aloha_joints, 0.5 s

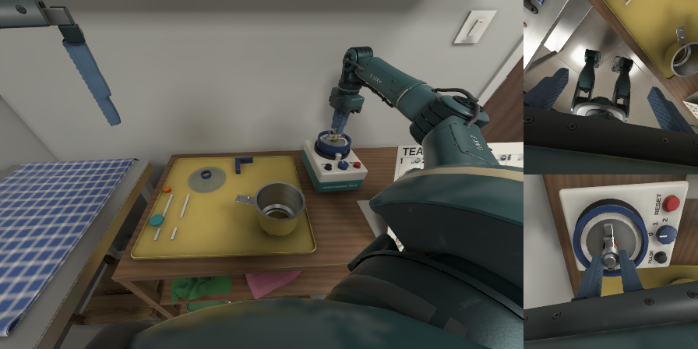R joints 82 71 -68 55 -100 100 -87, 449 -620 984, 1 0 -100, -94 33 -1, 23. L joints 141 19 -100 91 138 -97 71, 351 33 1225, 0 0 -100, 0 -100 0, 110. Torso joints 376. Base. Head -35 42. Camera 98 -48 1311, 61 -43 -67, -57 -82 0
[2.462, 0.324, -1.750, 1.587, 2.412, -1.690, 1.239, 1.00, 1.436, 1.234, -1.195, 0.964, -1.749, 1.743, -1.525, 0.21, 0.376, 0.000, 0.000, 0.000, -0.609, 0.733]

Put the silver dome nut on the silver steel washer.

[2.462, 0.322, -1.750, 1.585, 2.412, -1.691, 1.239, 1.00, 1.410, 1.217, -1.147, 0.934, -1.776, 1.755, -0.435, 0.13, 0.376, 0.000, 0.000, 0.000, -0.609, 0.733]
